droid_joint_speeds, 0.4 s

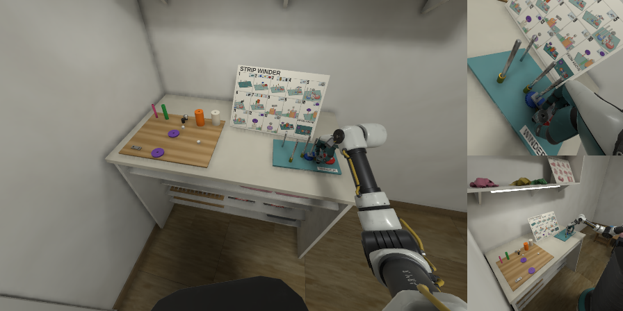R joints 29 36 86 39 -76 -7, 560 -450 52, 0 0 -100, 100 8 0, 17, tips 15 24 125, 15 69 125, 7 44 74, -10 40 66, -21 39 60. Torso joints 317. Base. Head -8 43. Camera 101 -17 598, 68 -10 -72, -14 -99 0

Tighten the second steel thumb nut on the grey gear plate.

[0.00, -0.01, 0.00, -0.02, -0.01, 0.00, 0.88, 0.000, 0.015, 0.000, 0.001, -0.013, 0.000, 0.000, 0.000, 0.000, 0.000, 0.000, 0.000, 0.000, 0.000, 0.000, 0.000, 0.000, 0.000, 0.000, 0.00, 0.00]
